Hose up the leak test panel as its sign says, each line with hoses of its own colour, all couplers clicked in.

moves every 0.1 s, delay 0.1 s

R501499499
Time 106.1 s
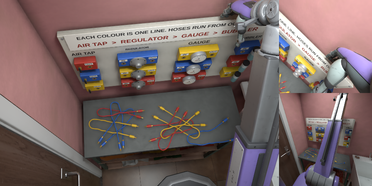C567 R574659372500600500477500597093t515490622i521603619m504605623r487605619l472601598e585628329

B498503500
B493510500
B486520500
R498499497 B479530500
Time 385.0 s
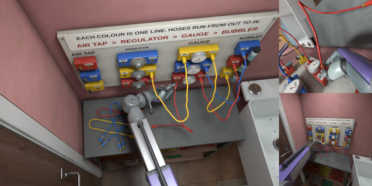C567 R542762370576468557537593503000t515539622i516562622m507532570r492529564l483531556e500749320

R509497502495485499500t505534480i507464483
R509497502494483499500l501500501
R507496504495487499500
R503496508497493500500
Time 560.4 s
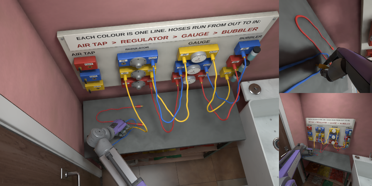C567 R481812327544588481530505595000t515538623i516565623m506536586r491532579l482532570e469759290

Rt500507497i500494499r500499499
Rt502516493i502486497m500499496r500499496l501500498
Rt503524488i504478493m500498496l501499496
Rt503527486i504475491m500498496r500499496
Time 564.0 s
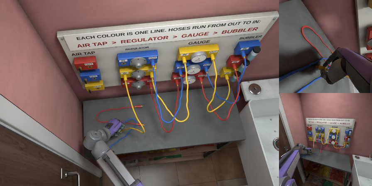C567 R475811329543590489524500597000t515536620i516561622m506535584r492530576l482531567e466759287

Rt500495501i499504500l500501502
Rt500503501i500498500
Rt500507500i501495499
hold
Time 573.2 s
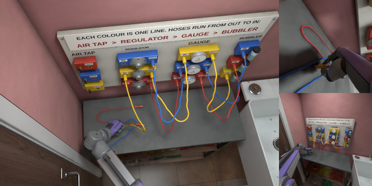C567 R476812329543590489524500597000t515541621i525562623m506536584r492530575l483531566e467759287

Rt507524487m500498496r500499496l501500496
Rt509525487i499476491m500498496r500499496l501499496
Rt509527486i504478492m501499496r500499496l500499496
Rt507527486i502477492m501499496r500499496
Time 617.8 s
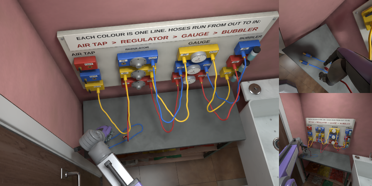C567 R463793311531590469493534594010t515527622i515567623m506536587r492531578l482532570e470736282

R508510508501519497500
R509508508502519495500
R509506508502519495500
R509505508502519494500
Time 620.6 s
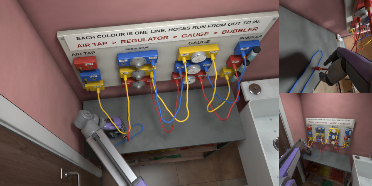C567 R476801324527587459585498552010t515527622i515567623m506536587r492531578l482532570e456752308

R508510499495492501500
R508510498494491501500
R508511496495493501500
R508513495497495501500
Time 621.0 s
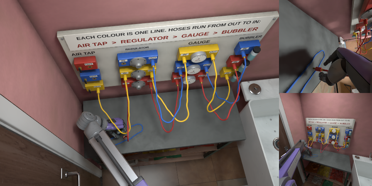C567 R478805324531584456580503561010t515527622i515567623m506536587r492531578l482532570e458756307

R507513494
R506510494499499500500
R503505496
hold
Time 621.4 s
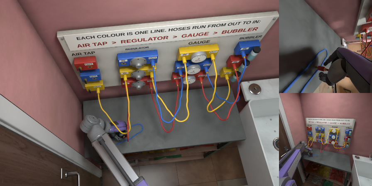C567 R481810322532583455577505564010t515527622i515567623m506536587r492531578l482532570e461760305

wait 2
Rt500502500i500497500
Rt500505500i501494499
Rt500505500
Rt500505500
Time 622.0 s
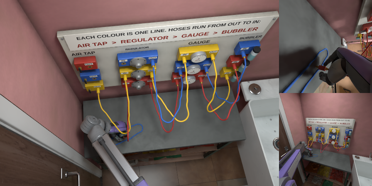C567 R481811321532583454577505564006t515529622i516564623m506536587r492531578l482532570e461760304

Rt500505500i500502500
Rt500505500i499503501
Rt500505500
Rt500505499
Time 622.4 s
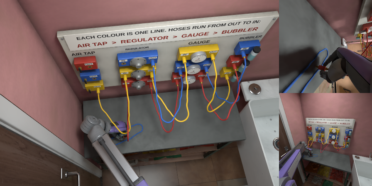C567 R481811321532583454577505564000t515535622i516564622m506536587r492531578l482532570e461760304

Rt500505500i500497500
Rt500504498i500495499
Rt501514494i502484497m500499496r500499496l501500498
Rt503524487i504475492m500498496l502499496
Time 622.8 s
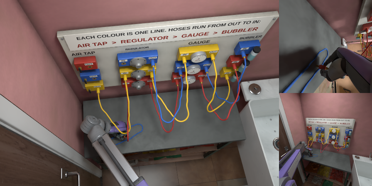C567 R481811321532583454577505564000t515538623i515565623m506536587r492531578l482532570e461760304

Rt504527486i505472490m500498496r500499496
Rt504527486i505472490m500498496r500499496l502500496
Rm500498496r500499496l502500496
Rm500498496r500499496l501499496
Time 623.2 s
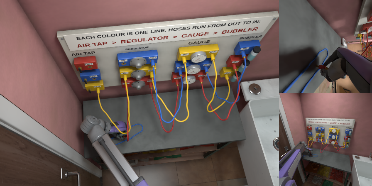C567 R481811321532583454577505564000t515539622i516562622m506535583r492530574l483531566e461760304

Rm501499496r500499496l500499496
Rm501499496r500499496l500499496
R500494498502501501500m500499496r500499496
R498485495504502504500m500499496r500499496l501500498
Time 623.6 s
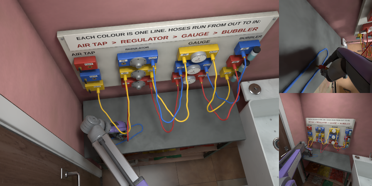C567 R481811321532583454577505564000t515539622i516563622m507534579r492529569l483530560e461760304

R493479489507504507500m500499496r500500496
R487479484508507509500m500499496l500501499
R482483480508509511500m500499496r500500497l500501499
R479485478508511512500
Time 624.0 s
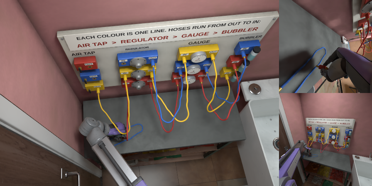C567 R477805318523589460580506560000t515539622i516563622m507533575r492528566l484530557e461752299

R479486479507512513500t504528486i505471489m500500497r500500497
R479486481507513513500
R481485485507513513500
R482484488506513513500t503525488i504475491m500500499
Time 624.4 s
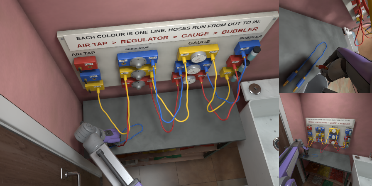C567 R468800310501595469587515548000t515540622i516563622m507532571r492528564l483531556e461744290

R485482491506513514500t503527486i504472490
R487480494506513514500t502520491i503480494m500500499
R489478496506513514500t502514495i501487497
R490476499505513514500t502514495
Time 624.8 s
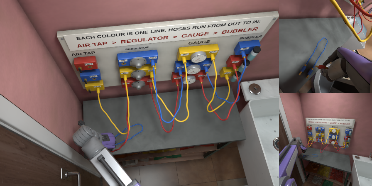C567 R460793307479596480590527533000t515539622i518563623m507532570r492528564l483531556e463735285

R491474502505512515500
R492472505506512515500t502516494i501487497
R494470507506512515500
R496469509505512514500
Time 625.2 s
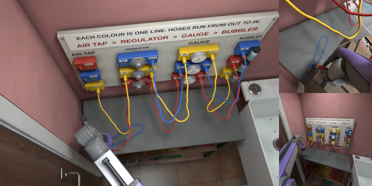C567 R455783308458590493588543520000t515538623i516562622m507532570r492528564l483531556e469726283

R497467511505512515500
R498466513505512515500
R499464515506512515500
R500463517506512515500t502518493i502485496
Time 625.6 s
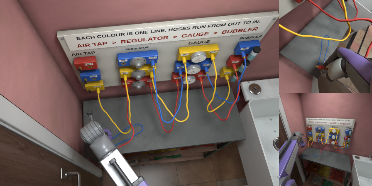C567 R452769313440580508580559510000t515538623i516562622m507532570r492528564l483531556e475716283

R501463518506511515500t503521491i503483495
R502462519506511515500t503524490i503480494
R503461521506512515500t504526488i504477492
R503461522506512515500t504528486i504474490
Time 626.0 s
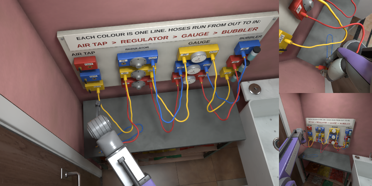C567 R452754321428565525568574503000t514538623i516562622m507532570r492528564l483531556e482706284

R503461523506511515500t505531484i504471489
R503461524506511515500
R504461524505512515500t509529485
R504461525505512515500
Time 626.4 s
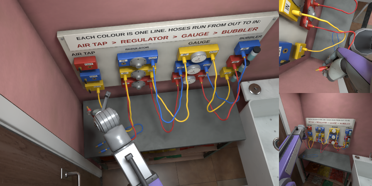C567 R452738331422547541552586500000t508540622i518560622m507533570r492528564l483531556e488697286

R505462526506512515500
R505463527506512515500
R504465527505511514500
R503470526505511513500
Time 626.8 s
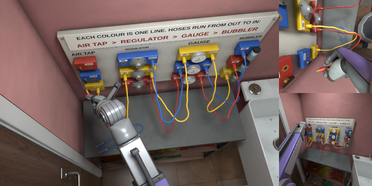C567 R453722343423527557533594500000t506540621i518560622m506533570r492528564l483531556e493690290

R502476524504509510500
R501483521503507507500
R500490516502504505500t514529485
R501495508
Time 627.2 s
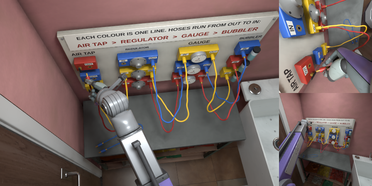C567 R454711353428513568519598501000t506540621i518559622m506533570r492528564l483531556e493686295

hold
hold
R501499499500501500500
hold
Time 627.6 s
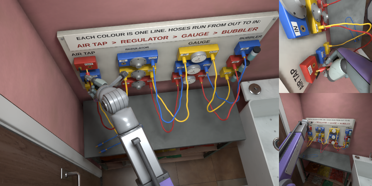C567 R454710355429511569517599502000t506540621i518559622m506533570r492528564l483531556e493686296

hold
hold
hold
Rt518529485
hold
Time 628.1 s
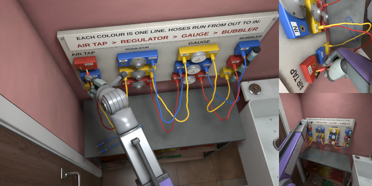C567 R454710355429511570517598502000t506540621i518559622m506533570r492528564l483531556e493686296

hold
Rt514526487i502477491
hold
Rt509527487i503476491
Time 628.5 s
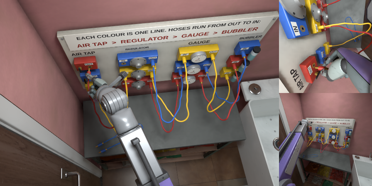C567 R454710355429511570517598502000t515538623i517560622m507532570r492528564l483531556e493686296

hold
hold
hold
hold
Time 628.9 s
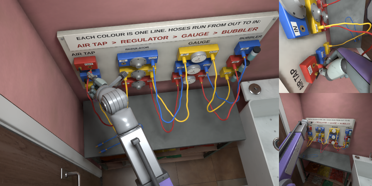C567 R454710355429511570517598502000t521539623i516561622m507532570r492528564l483531556e493686296

hold
R501496502
R499494504
R499495505
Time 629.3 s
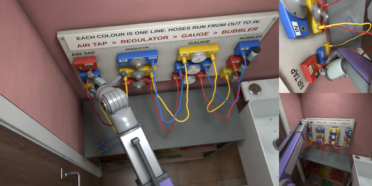C567 R454710356429511570517598502000t521539623i516561622m507532570r492528564l483531556e493686296

R500498503
R501499502
R502499502
R502499502
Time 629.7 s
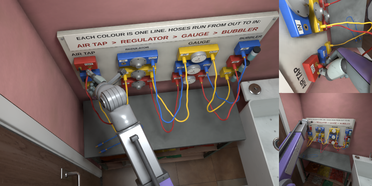C567 R453709358429511570517598502000t521539623i516561622m507532570r492528564l483531556e492685298

R501499502
hold
hold
hold
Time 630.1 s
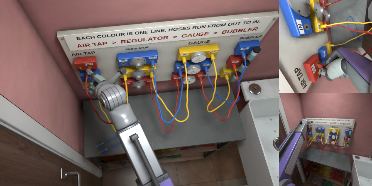C567 R453709358429511570517598502000t521539623i516561622m507532570r492528564l483531556e492685299

hold
R504501501502496500500
R506502503504491500500
R507503504504489500500
R506504505504490500500
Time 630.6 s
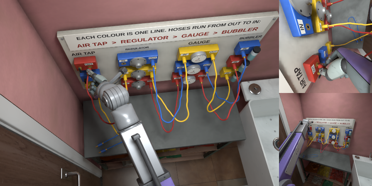C567 R454709358425510566517598505000t520539623i516561622m507532570r492528564l483531556e494686300

R503502507503494500500
R500500508
hold
hold
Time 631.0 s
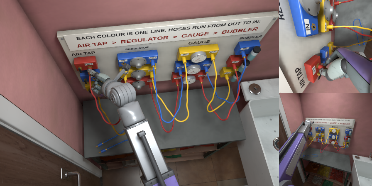C567 R454710360420507559517598511000t519539623i516561622m507532570r492528564l483531556e498688303

hold
R501499501t504520491i503481494r500500499
R501499500t501507498i501493499
R501499500t500499500i500501500r499500500
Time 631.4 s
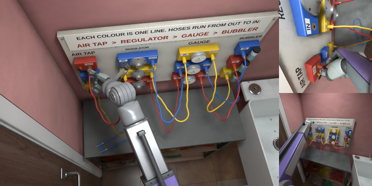C567 R454710360420507559517598511000t518539623i516562622m507532570r492528564l483531556e498688303

R501500499499500500500r499500500
R502501494495501500500t500499500r500500499
R502502490492502499500i500501500r501500500
R501501491493502499500t500497499i499502500
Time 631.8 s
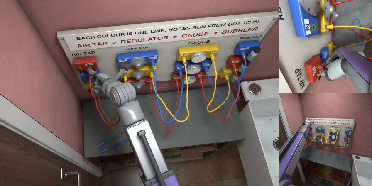C567 R455711359420509559517598508000t518536623i516564622m507532570r492528564l483531556e498687302

Rt499492499i499506501m500500504r500500503l500499504
Rt498491498i500504500m500501507r499499505l499500505
Rt498495499i500502500m500502512r499502508l499501509
Rt498499500i500499500r499501506l500501505
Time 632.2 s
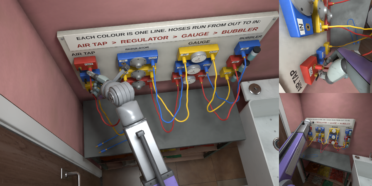C567 R455711357421513560518598502005t517530622i515568623m507533574r493528567l483530559e497686302

Ri500498500m500502506l501500506
Rm500501503r500501503l500501506
Rm499502504r500501503
R502499499r500501502l500501502
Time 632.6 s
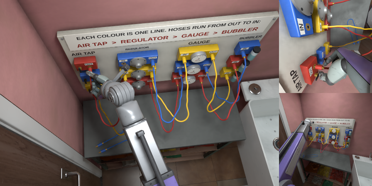C567 R455711357421513560518598502007t516528622i515566623m507535583r492529575l482531567e497686302

R503499498r499501502l500501502
R503499498
R502499498
hold
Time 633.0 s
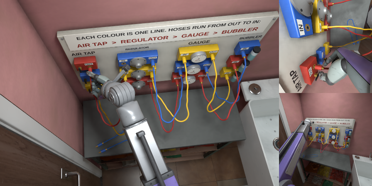C567 R455711357421513560518598502008t516528622i515566623m506536586r491531578l482532570e497686302

hold
hold
Rt499502500i500498500
Rt500506500i501495499
hold
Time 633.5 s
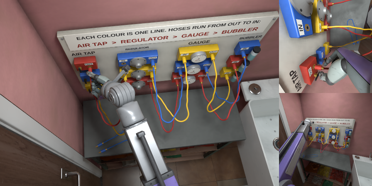C567 R455711357421513560518598502007t515529622i515566623m506536586r491531578l482532570e497686301

Rt500505500i500498500
Rt499505500i499503501
Ri499502501
Rt500505500i500498500
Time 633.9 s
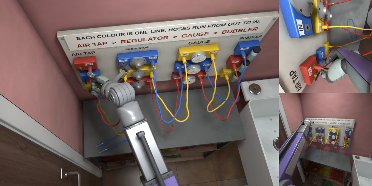C567 R455711357421513560518598502000t515535622i516563622m506536586r491531578l482532570e497686301

Rt500505499i500496499
Rt500505500i501495499
Rt500500499
Rt500501499i499506501
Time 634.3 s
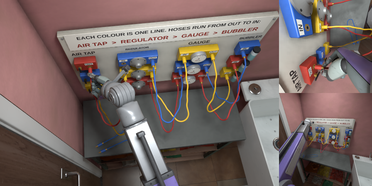C567 R455711357421513560518598502000t515539623i516560622m506537586r491531578l482532570e497686301

Rt501511495i500497499m501499498r500500498l501500499
Rt503519492i502487497m501498496r501499496l501499496
Rt504525488i504478493m500498496l502499496
Rt503520490i503485495m500498496r500499496l502499496
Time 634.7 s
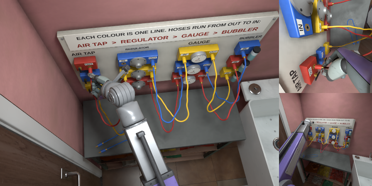C567 R455711357421513560518598502000t516541621i516559622m506536585r492531576l482532568e497686301

Rt502524489i502481493m500498496r500499496l502500496
Rt502527488i502478492m500498496r500499496l501499496
Rt503528487i504477491m500498496r500499496l501499496
Rt504528486m501499496r500499496l500499496
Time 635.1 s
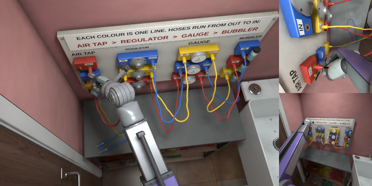C567 R455711357421513560518598502000t515543622i516560622m506535582r492530572l484531562e497686301

R501498500i503475490r500499496
R500497501t503528485i503475490m501499496r500499496l500500498
R500497504m500499496r500499496l500501498
R499497507
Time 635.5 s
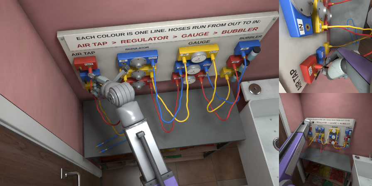C567 R455711357421513560518598502000t516543622i517560622m507536581r492528568l483530558e497686301

R499496509m500499496r500500497
R499496510
R498496511
R498497511m501499496r500501497
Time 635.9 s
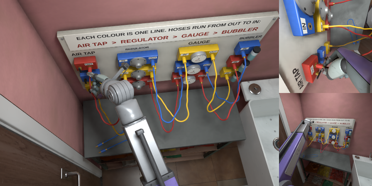C567 R454710358421514560518598501000t514544621i516561622m506536580r492528565l483531557e497685303

R498497511
R498497511
R499498509
R500500509
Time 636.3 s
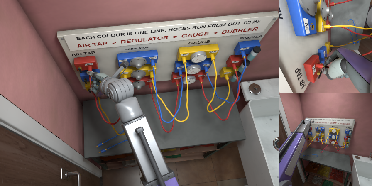C567 R454709359421514560518598501000t513546621i516563622m506537579r492529564l483531556e496684305

hold
hold
hold
R500500505
R501500501
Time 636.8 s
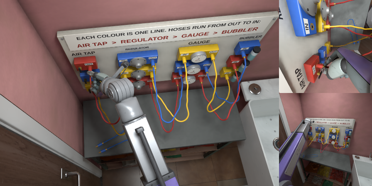C567 R454709359421514560518598501000t513546621i516563622m506537579r492529564l483531556e497684305

R501500497
R502500494
R502500494
Rm500499496
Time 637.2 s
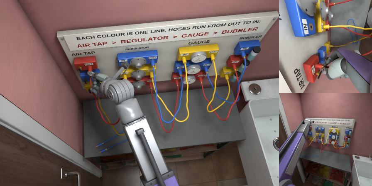C567 R455710358421513560518598502000t515545621i516562622m507537579r492529564l483531556e497684303

hold
hold
R502499498t503522488i504476491m500499499r499500500l500500502
R502499500t502507496i502488497m500500501r500500504l500501504
R502500500t500488500i499502500m500500506r499501510l500501511
